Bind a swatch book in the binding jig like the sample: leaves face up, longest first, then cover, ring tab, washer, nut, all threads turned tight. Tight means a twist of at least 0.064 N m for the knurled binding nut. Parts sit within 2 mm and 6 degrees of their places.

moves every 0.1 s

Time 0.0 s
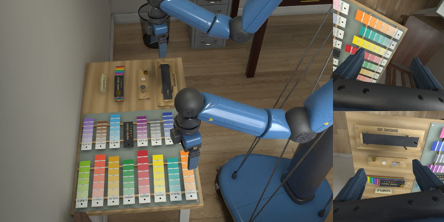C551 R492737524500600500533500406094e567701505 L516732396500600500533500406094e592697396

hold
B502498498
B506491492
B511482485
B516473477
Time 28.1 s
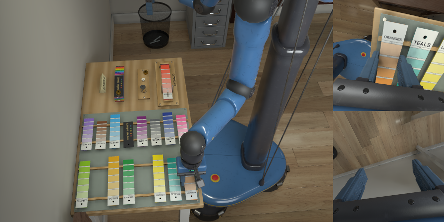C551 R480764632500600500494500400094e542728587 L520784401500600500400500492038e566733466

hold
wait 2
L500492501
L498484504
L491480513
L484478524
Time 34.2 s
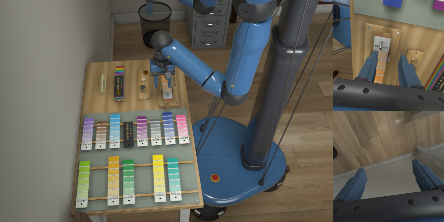C551 R480764632500600500494500400094e542728587 L495770500500600500400500493043e560734460

L480501450
L480502450
L479502450499499501500
L478502450
L478502449499500500500
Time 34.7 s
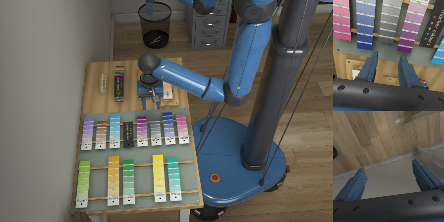C551 R480764632500600500494500400094e542728586 L484770472500600501400500492043e561734459

L479502449
L479502449
L479502449
L479501450499499500500
L479501450
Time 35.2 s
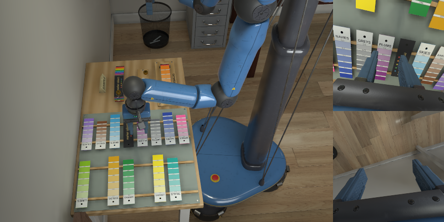C551 R480764632500600500494500400094e542728587 L473771443501600501400501491043e550733458

L478502449
L478502449
L478502449
L478502449
L479502450
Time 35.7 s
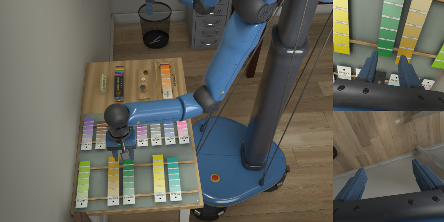C551 R480764632500600500494500400094e542728587 L462773415501600501400501491043e535729448

L479503451
L482508458
L486513467
L490514478
L494511487
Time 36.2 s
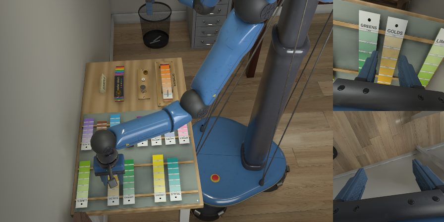C551 R480764632500600500494500400094e542728586 L455778397501600500400501491043e524723437

L497506494
hold
hold
L500504501
L500509500
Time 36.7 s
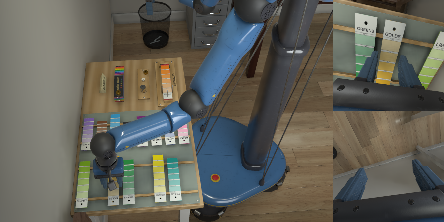C551 R480764632500600500494500400094e542728587 L454780396500600500400500491043e523722436

L500511500
L500510500
L500506500
L501503500
hold
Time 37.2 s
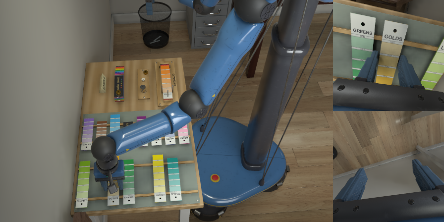C551 R480764632500600500494500400094e542728586 L454784396500600500400500491043e523722436

hold
L500500500500500500491
hold
hold
hold
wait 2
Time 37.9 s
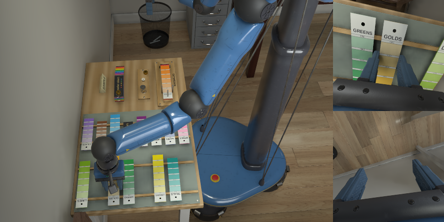C551 R480764632500600500494500400094e542728586 L454785396500600500400500491038e523722436

L501491502
L502483505
L506478515
L511476526
L516478536
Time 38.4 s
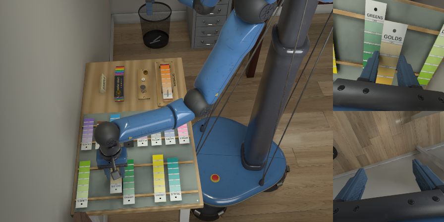C551 R480764632500600500494500400094e542728586 L458774404500600499400500491038e527725441

L519481544
L520487548
L520493550
L521498550
L521500550
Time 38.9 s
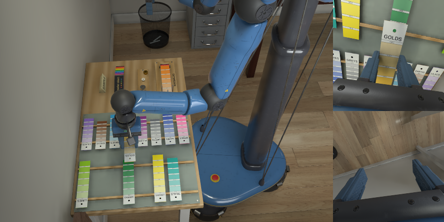C551 R480764632500600500494500400094e542728587 L468769431500600499400500491038e541731453

L521500550
L521501550
L521501550
L521500550
L520500551
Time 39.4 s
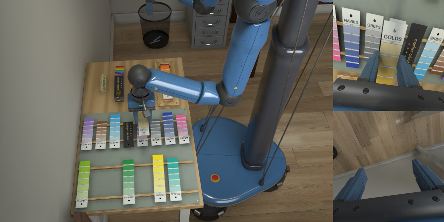C551 R480764632500600500494500400094e542728586 L479769459500600499400500491038e555734459

L520501551
L521501550501501500500
L521501550
L520500550501500500500
L521500550
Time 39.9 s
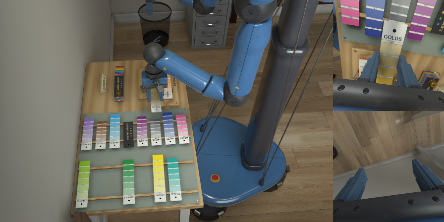C551 R480764632500600500494500400094e542728586 L490769487500600499400500492038e561734459

L521501551
L520501549
L517501543
L514503535
L510503525
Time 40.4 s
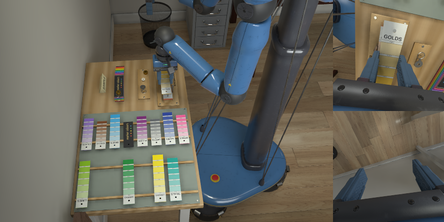C551 R480764632500600500494500400094e542728586 L499770510500600499400500492038e559734461

L506503515
L503502507
hold
hold
hold
L500501500500501500500
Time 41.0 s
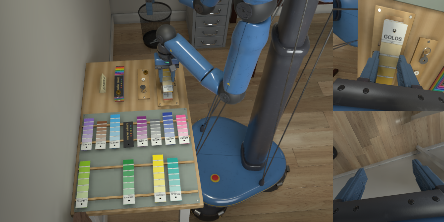C551 R480764632500600500494500400094e542728586 L500771513500600500400500492038e558734462

L500502500
L500504500
L500505500
L500508500
L500511500
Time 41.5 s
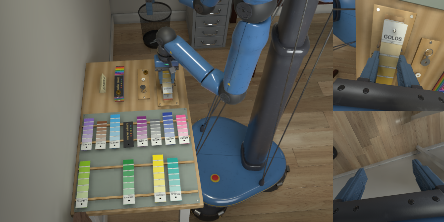C551 R480764632500600500494500400094e542728587 L500774513500600500400500493038e558734462

L501514500
L501516500
L500512499
L500508499
L500504500
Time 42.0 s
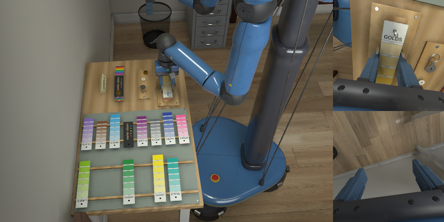C551 R480764632500600500494500400094e542728587 L501780513500600500400500493038e560734461

hold
hold
L500500500500500500510
L500500500500500500505
hold
hold
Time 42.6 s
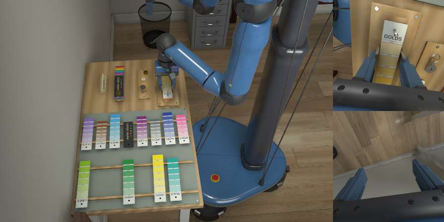C551 R480764632500600500494500400094e542728587 L501781513500600500400500493044e560734461

hold
hold
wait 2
L500488500
L500477498
L499475487
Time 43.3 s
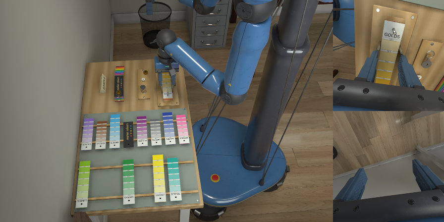C551 R480764632500600500494500400094e542728587 L500774512500600500400500493043e559734461

L498478473
L497488458
L497498449
L496501445
L496502445
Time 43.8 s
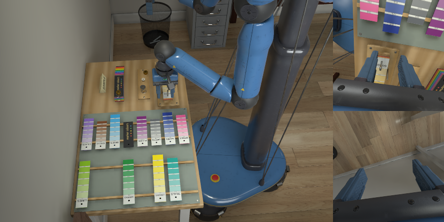C551 R480764632500600500494500400094e542728587 L499770486500600501400500493043e568734456

L496502446
L496502446
L496503445
L496503445
L496502445
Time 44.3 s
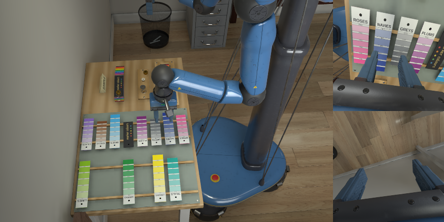C551 R480764632500600500494500400094e542728587 L497771456500600501400500493043e575733459

L496502445498500500500
L496502445
L495502445
L496502445
L496502444
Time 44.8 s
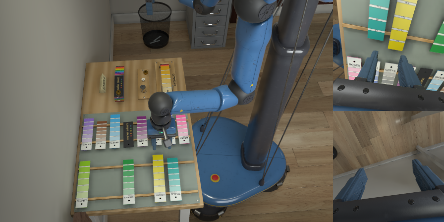C551 R480764632500600500494500400094e542728587 L496772426500600500400500493043e566734461

L495503444
L495504446
L496509454
L497513464
L498514476
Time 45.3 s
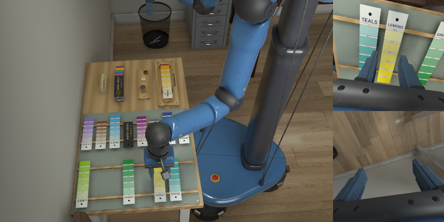C551 R480764632500600500494500400094e542728587 L494777401500600500400500493043e554733453

L499511486
L500506493
hold
hold
hold
L499505500
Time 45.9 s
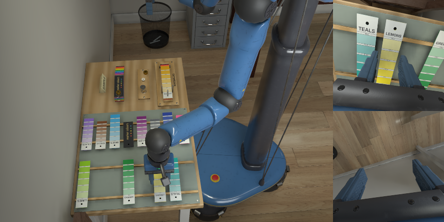C551 R480764632500600500494500400094e542728587 L494779399500600500400500493043e553733452

L498510499
L499511499
L500510500
L500507501
L500503500
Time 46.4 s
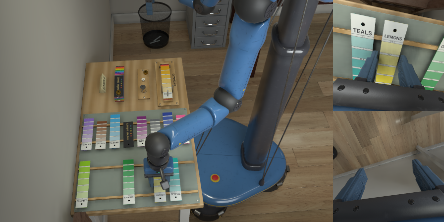C551 R480764632500600500494500400094e542728586 L494784399500600500400500493043e553733452

hold
L500500500
L500500500500500500491
hold
hold
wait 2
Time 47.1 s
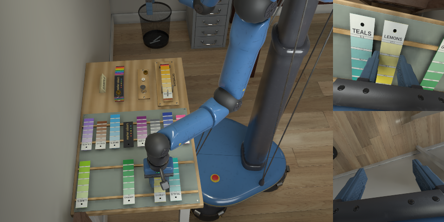C551 R480764632500600500494500400094e542728586 L494785399500600500400500493038e553733452

hold
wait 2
L500492502
L500483505
L501478516
L503476528
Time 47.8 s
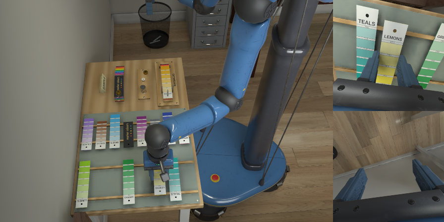C551 R480764632500600500494500400094e542728586 L494777404500600499400500493038e554733453

L504477540
L504480547
L504487551
L504494553
L504498554
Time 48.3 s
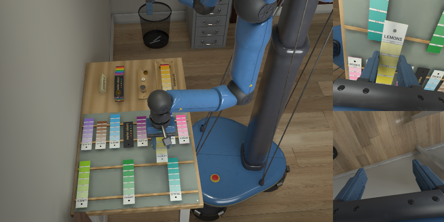C551 R480764632500600500494500400094e542728587 L496769431500600499400500493038e565734461

L504500554
L504501554
L504501554
L504501555
L503501555
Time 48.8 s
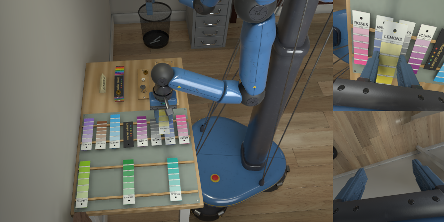C551 R480764632500600500494500400094e542728586 L498769461500600498400500493038e574733459

L503500555
L504500555
L504501555
L503501555
L503500555
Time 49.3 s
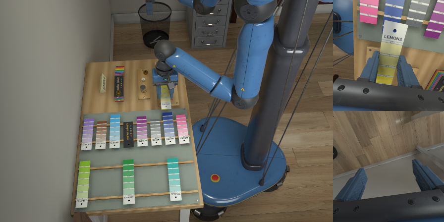C551 R480764632500600500494500400094e542728586 L499769491500600499400500493038e568734456

L504500554502499500500
L503502547
L502503537501500500500
L501503526
L501502516
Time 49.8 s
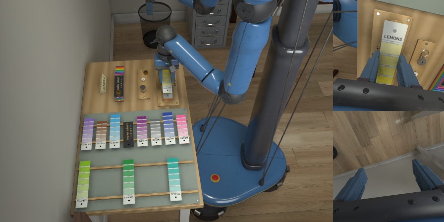C551 R480764632500600500494500400094e542728586 L500770512500600500400500492038e559734462

L501501508
hold
hold
hold
L500501499
L500502499
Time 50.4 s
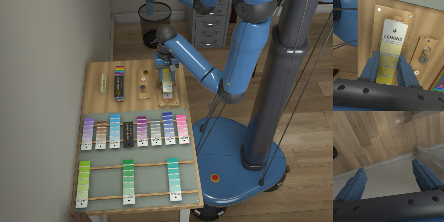C551 R480764632500600500494500400094e542728586 L500771513500600500400500492038e558734462

L500504499
L500506500
L500508500
L500511500
L500513499
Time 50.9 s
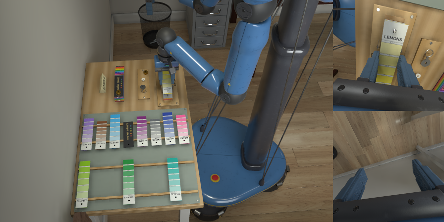C551 R480764632500600500494500400094e542728587 L500775513500600500400500492038e559734462

L501514500
L500511500
L500508500
hold
L500501500
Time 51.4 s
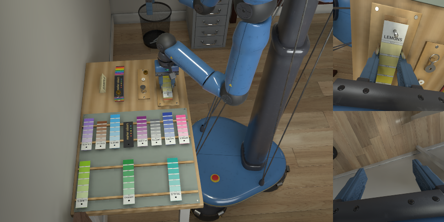C551 R480764632500600500494500400094e542728586 L500780513500600501400500492038e560734461

hold
hold
L500500500499500500510
L500500500499500500505
hold
hold
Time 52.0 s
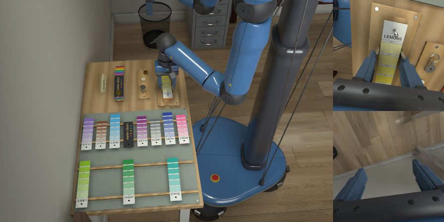C551 R480764632500600500494500400094e542728586 L500780513500600500400500492048e560734461

hold
hold
hold
hold
L500488500
L499478498
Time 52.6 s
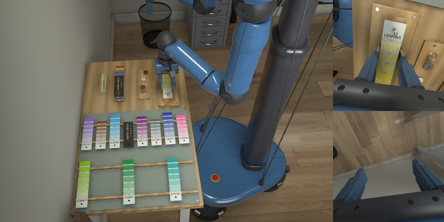C551 R480764632500600500494500400094e542728587 L500777513500600500400500492043e559734461

L493476488
L486479476
L480489464
L476498457
L474502454
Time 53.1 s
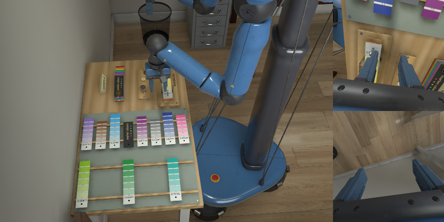C551 R480764632500600500494500400094e542728587 L491770495500600500400500492043e559734461

L473502454
L473502454
L473502454
L473502454
L473502454
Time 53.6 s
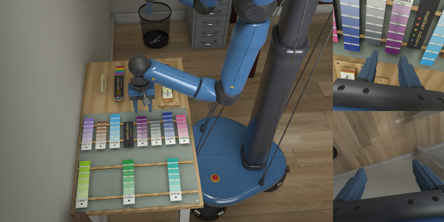C551 R480764632500600500494500400094e542728587 L476771469500600500400500492043e554733460

L473502454
L473502454
L472501454
L472501454
L473502454
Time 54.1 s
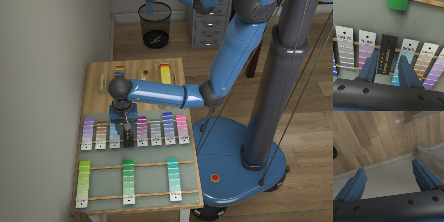C551 R480764632500600500494500400094e542728587 L462772443500600500400500492043e540731456

L473502454
L473501454
L473501454
L473502454
L472502454
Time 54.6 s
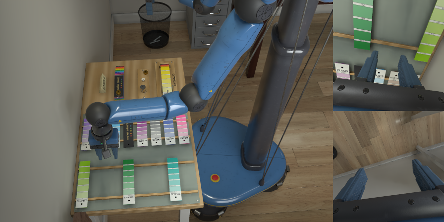C551 R480764632500600500494500400094e542728587 L447773417500600500400500492043e523724446

L472502454
L473503456
L478508463
L482513471
L488513480
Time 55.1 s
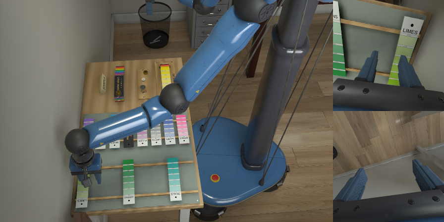C551 R480764632500600500494500400094e542728586 L436778396500600500400500492043e508711433

L493510489
L497506496
L499502499
hold
hold
L500504500
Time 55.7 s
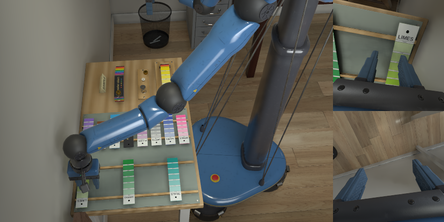C551 R480764632500600500494500400094e542728587 L435780394500600500400500492043e505708430

L500509500
L500509500
L500506500
L500504500
hold
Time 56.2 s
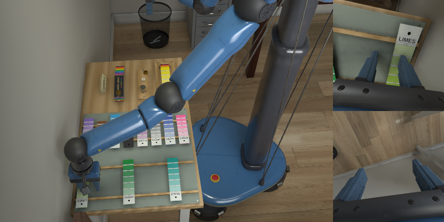C551 R480764632500600500494500400094e542728587 L434784394500600500400500492043e504707430

L502500500
L504500500
L507500501
L509500501
L509500501
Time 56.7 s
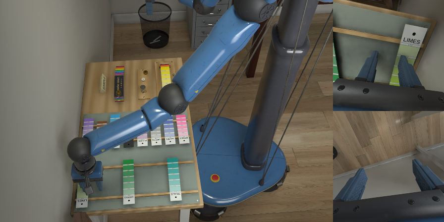C551 R480764632500600500494500400094e542728587 L437784394500600500400500492043e507710431

L509500500
L506500500
L503500500
hold
L501499500
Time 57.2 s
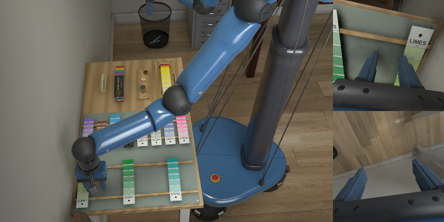C551 R480764632500600500494500400094e542728587 L440784395500600500400500492043e510712432

L501496500
L500493500
L497493500
L494495500
L488497499
